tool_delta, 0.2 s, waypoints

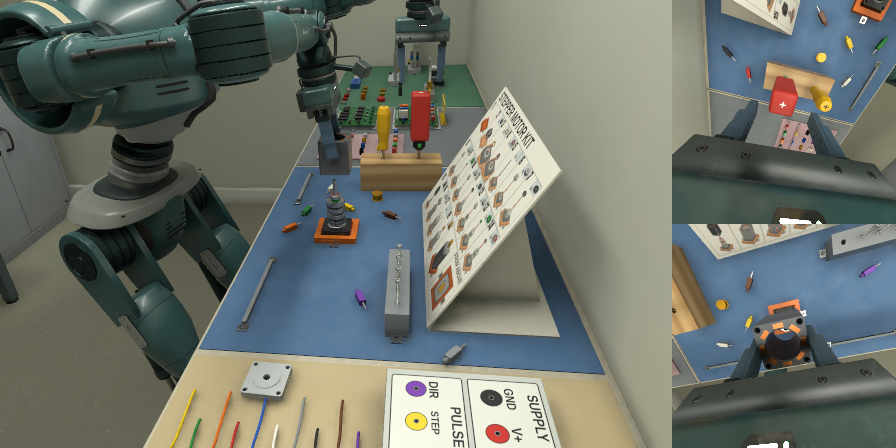R -18 326 895, 17 99 -3, -13 -1 -99, 57. L 175 253 1116, 1 100 0, -100 1 10, 70. Base. Camera 516, -2 48 88, 100 5 0

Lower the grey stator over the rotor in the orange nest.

R485499556499500501490 L500500500500500498500
